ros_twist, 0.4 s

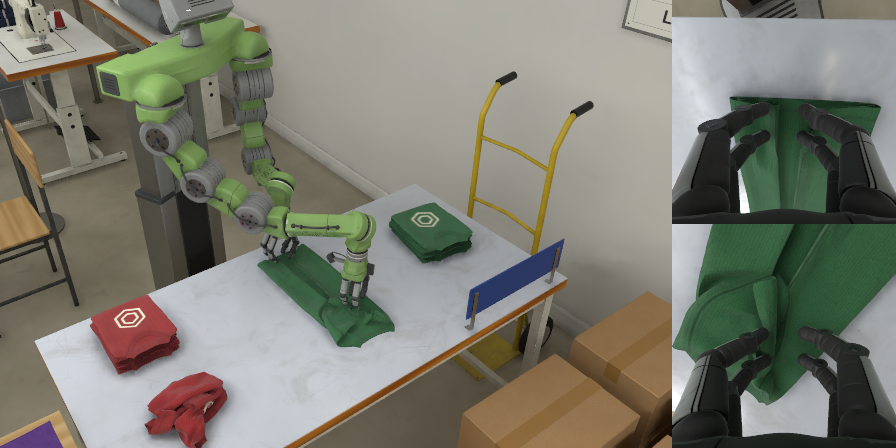R 606 -72 42, -3 -5 -100, -17 99 -4, 32, tips 18 -24 146, 18 24 147, -18 24 147, -18 -24 147. L 286 7 30, -3 -9 -100, 39 92 -9, 32, tips 18 24 147, 18 -24 146, -18 -24 146, -18 24 147. Base. Camera 1310 -1364 1322, -42 71 -57, 86 51 -1

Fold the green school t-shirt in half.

right_twist: {linear: {x: -0.005, y: 0.031, z: -0.002}, angular: {x: 0.11, y: -0.06, z: 0.00}}
right_gripper: {position: 0.032}
right_thumb: {thumb_x: 0.000, thumb_y: 0.000, thumb_z: 0.000}
right_index: {index_x: 0.000, index_y: 0.000, index_z: 0.000}
right_middle: {middle_x: 0.000, middle_y: 0.000, middle_z: 0.000}
right_ring: {ring_x: 0.000, ring_y: 0.000, ring_z: 0.000}
left_twist: {linear: {x: 0.012, y: 0.030, z: -0.004}, angular: {x: 0.20, y: -0.08, z: 0.00}}
left_gripper: {position: 0.032}
left_thumb: {thumb_x: 0.000, thumb_y: 0.000, thumb_z: 0.000}
left_index: {index_x: 0.000, index_y: 0.000, index_z: 0.000}
left_middle: {middle_x: 0.000, middle_y: 0.000, middle_z: 0.000}
left_ring: {ring_x: 0.000, ring_y: 0.000, ring_z: 0.000}
cmd_vel: {linear: {x: 0.000, y: 0.000}, angular: {z: 0.000}}
